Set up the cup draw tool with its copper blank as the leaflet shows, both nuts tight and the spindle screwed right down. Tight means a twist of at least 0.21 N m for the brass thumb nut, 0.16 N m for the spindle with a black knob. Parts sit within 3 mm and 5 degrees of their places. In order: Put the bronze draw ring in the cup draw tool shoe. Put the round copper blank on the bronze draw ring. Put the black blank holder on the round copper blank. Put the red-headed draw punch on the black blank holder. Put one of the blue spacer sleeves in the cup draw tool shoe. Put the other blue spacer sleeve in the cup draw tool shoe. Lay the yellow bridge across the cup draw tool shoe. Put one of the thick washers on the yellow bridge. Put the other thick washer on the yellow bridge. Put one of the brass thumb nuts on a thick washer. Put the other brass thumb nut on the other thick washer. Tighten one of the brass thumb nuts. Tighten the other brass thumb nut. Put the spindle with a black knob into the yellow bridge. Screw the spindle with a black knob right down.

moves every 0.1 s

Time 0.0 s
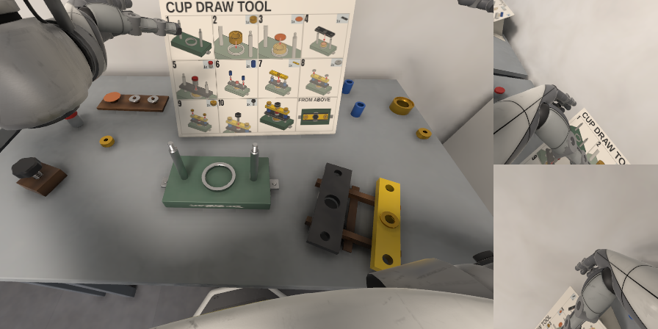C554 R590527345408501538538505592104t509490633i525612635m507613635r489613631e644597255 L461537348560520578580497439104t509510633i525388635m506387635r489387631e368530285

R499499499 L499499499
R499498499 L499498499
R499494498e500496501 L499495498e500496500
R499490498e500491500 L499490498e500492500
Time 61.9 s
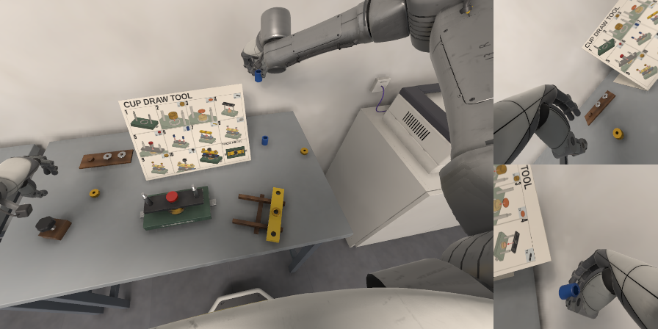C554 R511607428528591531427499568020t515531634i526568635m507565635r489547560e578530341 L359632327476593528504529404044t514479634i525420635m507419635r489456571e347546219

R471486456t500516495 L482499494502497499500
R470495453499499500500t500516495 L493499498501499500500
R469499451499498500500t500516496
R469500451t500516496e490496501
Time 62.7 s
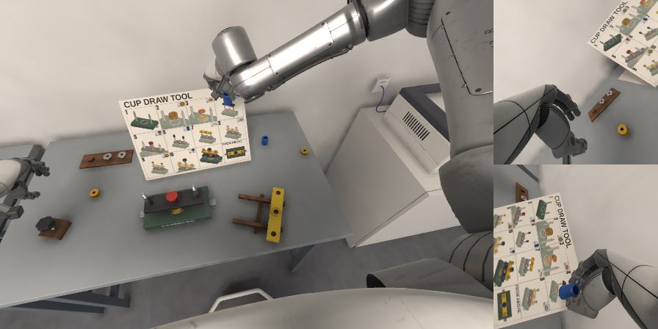C554 R485605390527591532425499566020t515531634i526568635m507565635r489547560e573524341 L356632327476593528506530405044t514479634i525420635m507419635r489456571e347545217

R469500451t500516495 L502499499
R469499451t500516495
R470499452499499500500t500516495
R470499452500498499500t500516495e465498501
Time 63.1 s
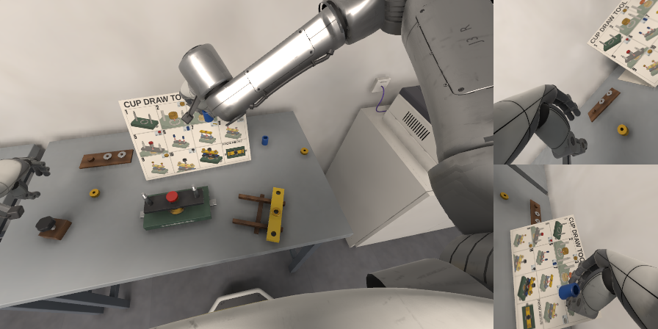C554 R471605370527591532423500564020t515531634i526568635m507566635r489547560e562524342 L356632327476593528506530405044t514479634i525420635m507419635r489456571e347545217

R469499452500498500500t500516495e461497499
R468499451t500516495e459498498
R468503453499499500500t500516496e458502497
R467506456500498500500t500516496e454506495
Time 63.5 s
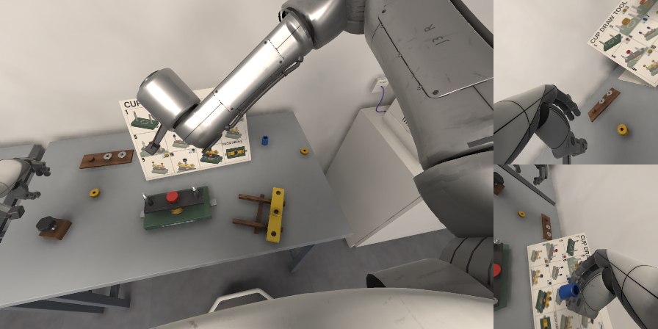C554 R457606350526591532422500563020t515531634i526568635m507566635r489547560e546523341 L356632327476593528506530405044t514479634i525420635m507419635r489456571e347545218

R464513460500498500500t500516496e452513494
R463519464t500516495e451517492
R462526468499499500500t500516495
R461529472500498500500t500516495
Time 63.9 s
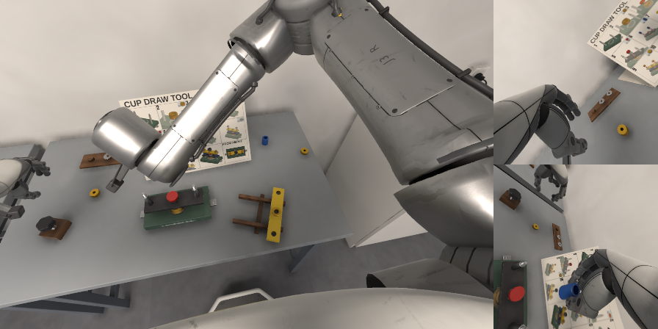C554 R441615336526591532421501561020t515531634i526568635m507566635r489547560e526530338 L356632327476593528506530405044t514479634i525420635m507419635r489456571e347545218

R461531474t500516495
R462531476500498501500t500516495e456529482
R467530479500498501500t500516496
R474528483t500516496
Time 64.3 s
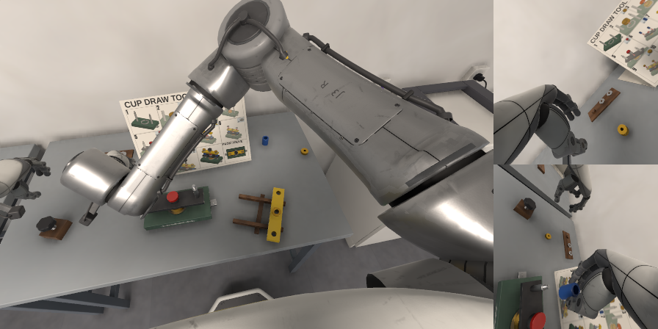C554 R426629327526591533420501560020t515531634i526568635m507566635r489547560e508542331 L356632327476593528506530405044t514479634i525420635m507419635r489456571e348546218

R486524489t500516496
R495518496t500516495
R501510500500499501500t500516495
Rt500516495
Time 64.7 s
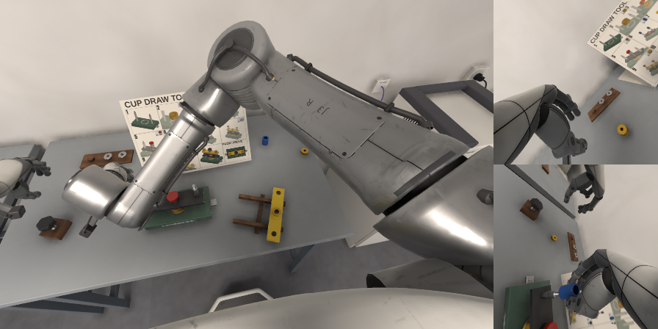C554 R423636325525591533419501559020t515531634i526568635m507566635r489547560e504549329 L356632327476593528506530405044t514479634i525420635m507419635r489456571e347546218

Rt500516495
Rt500516496
Rt500516496i498491497
Rt500516496
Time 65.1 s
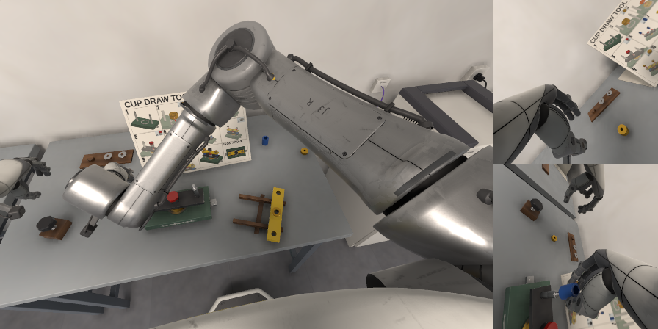C554 R423636325525591533419501559020t515531634i526568635m507565635r489547560e504549329 L356632327476593528506530405044t514479634i525420635m507419635r489456571e347546218

Rt500516495
Rt500516495
Rt500516495
Rt500516495
Rt500516495
Rt500516496
Rt500516496
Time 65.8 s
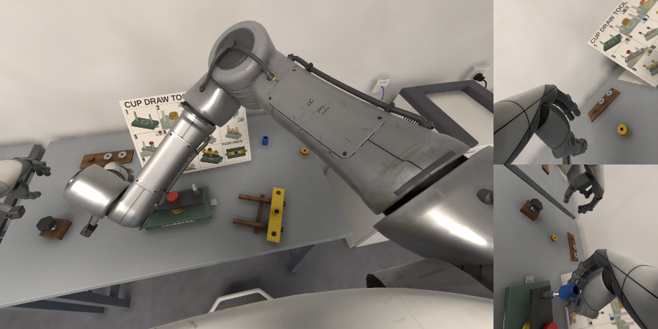C554 R423636325525591533419501559020t515531634i526568635m507565635r489547560e504549329 L356632327476593528506530405044t514480634i525420635m507419635r489456571e347546218

R502499500t500516496 L502498500
Rt500516495
Rt500516495
Rt500516495
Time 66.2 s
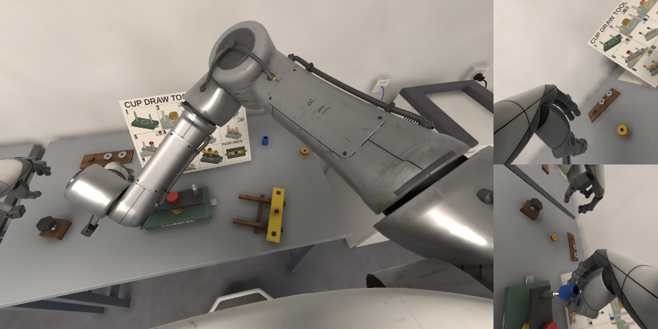C554 R423636326525591533419501559020t515531634i526568635m507565635r489547560e504549329 L356632327476593528506530405044t514479634i525420635m507419635r489456571e347546218

Rt500516496
Rt500516496
R502499500499500502500t500516496
R504499501498500503500t500516495
R505499501498500503500t500516495
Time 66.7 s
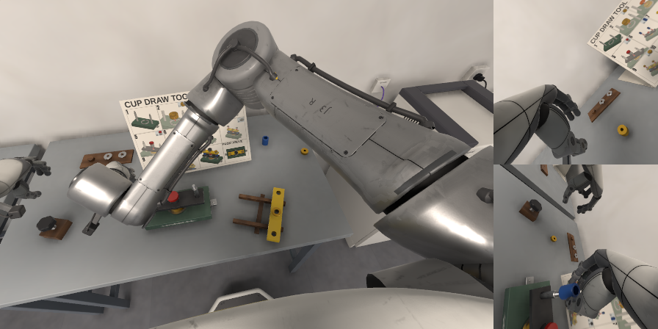C554 R423636326523592532419500559020t515531634i526568635m507565635r489547560e506549330 L356632327476593528506530405044t514479634i525420635m507419635r489456571e347546218

R504500501497500502500t500516495
R503502501498500502500t500516496
R502504501498500502500t500516496
R502506500t500516496
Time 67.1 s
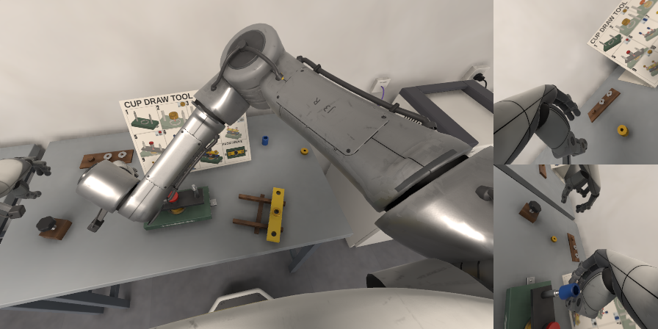C554 R424637327520594529419499559020t515531634i526568635m507565635r489547560e508551332 L356632327476593528506530405044t514479634i525420635m507419635r489456571e347546218

R502510499t500516495e497505498
R501514498t500516495
R501517499t500516495
R501519499t500516496
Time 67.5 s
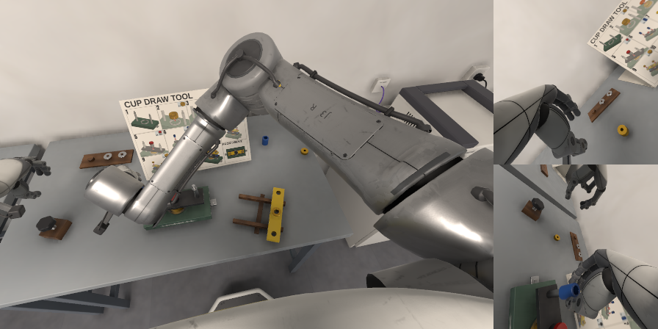C554 R424643327520594528419499559020t515531634i526568635m507565635r489547560e508555331 L356632327476593528506530405044t514480634i525420635m507419635r489456571e347546218

R502521499t500516496
R502521499t500516496
R502519499t500516495
R502514499t500516495
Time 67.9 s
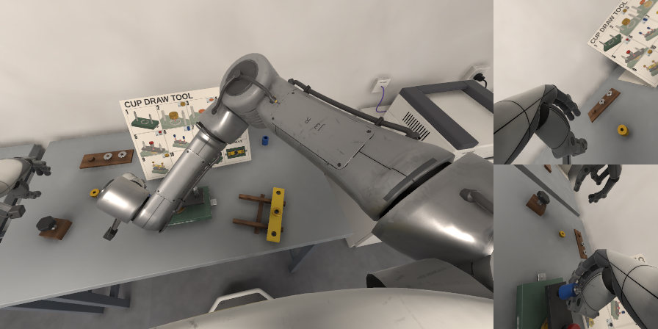C554 R424652326520594528419500559020t515531634i526568635m507565635r489547560e507562330 L356632327476593528506530405044t514479634i525420635m507419635r489456571e347546218

R502508500t500516495e500513498
Rt500516496e500508499
Rt500516496
R501500499t500516496
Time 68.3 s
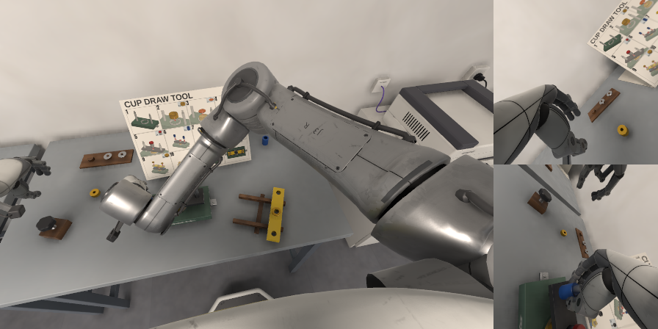C554 R424654327520594528419499559020t515531634i526568635m507565635r489547560e508564330 L356631327476593528506530405044t514479634i525420635m507419635r489456571e347545218

Rt500516496
Rt500516496
Rt500516496
Rt500516496
Rt500516496
Rt500516496
Rt500516496
Rt500510498i499495499m500496499
Rt500502500i500499500m500499500
R502500500t500499500i500501500m500501500
hold
Ri500501500m500501500
Rt500499500i500501500m500501500
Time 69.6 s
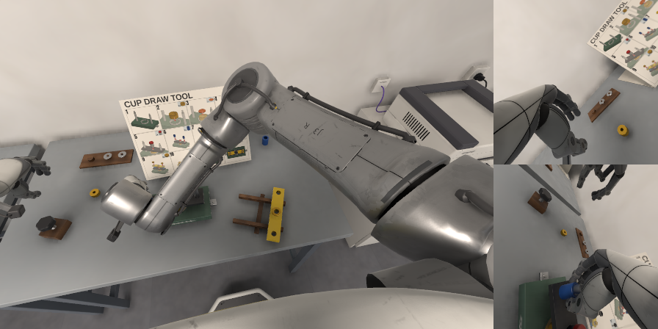C554 R424655327520594528419499559024t515529634i526570635m507567635r489547560e508565330 L356632327476593528506530405044t514479634i525420635m507419635r489456571e347545218

Rt499496500i500504500m500504500
Rt499492500i500508500m500510500r500498504
Ri500508500m500511500r500499505
Rt500497500r500499506
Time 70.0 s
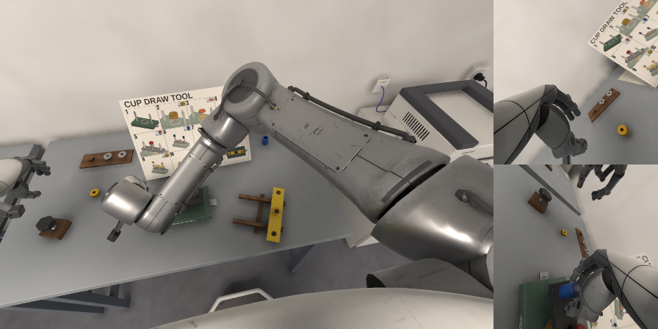C554 R424655327520594528419499559040t514522634i526579635m507578635r489546564e508565330 L356631327476593528506530405044t514479634i525420635m507419635r489456571e347545218

Rr500499506
hold
R501495499r500498504
R501484499
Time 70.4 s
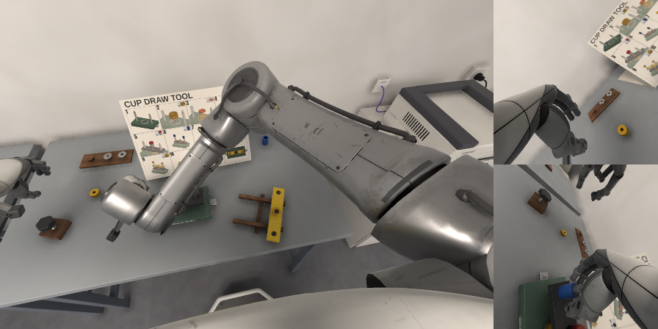C554 R424653327520594528419499559041t514522634i526580635m507579635r489544571e508564330 L356632327476593528506530405044t514479634i525420635m507419635r489456571e347545218

R504475501501500501500
R513472507503501503500
R523474515506502506500
R535481525508502509500e536491519
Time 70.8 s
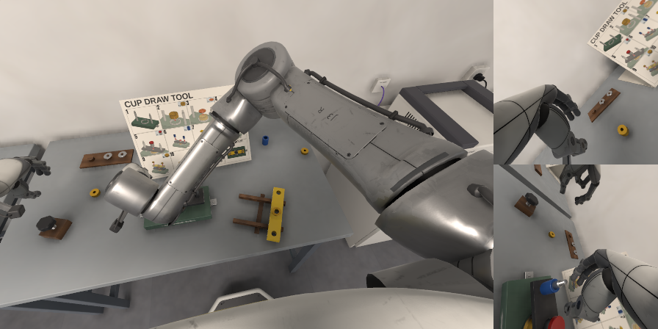C554 R429643330516593532420493560041t514522634i526580635m507579635r489543571e514558334 L357632327476593528506530405044t514479634i525420635m507419635r489456571e348545218

R543487532510503511500e544495520
R547490534511504512500e547500518
R547492534510503511500e548503515
R546492535508503509500e550499513
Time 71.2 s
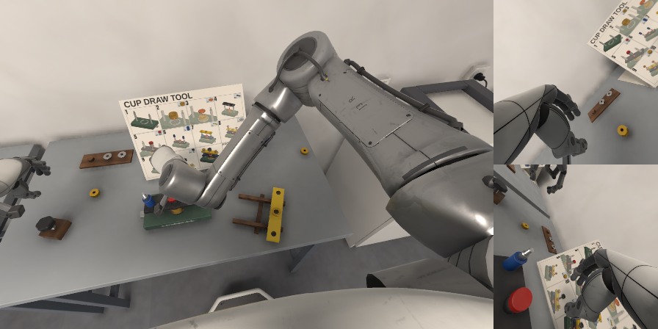C554 R448638346501589546426469560041t514522634i526580635m507579635r489543571e533557342 L356632327476593528506530405044t514479634i525420635m507419635r489456571e347545218

R546494535505503506500e549497510
R546496536501504502500e546493507
R546498537498504499500e545488505
R545499537496503497500e540483503
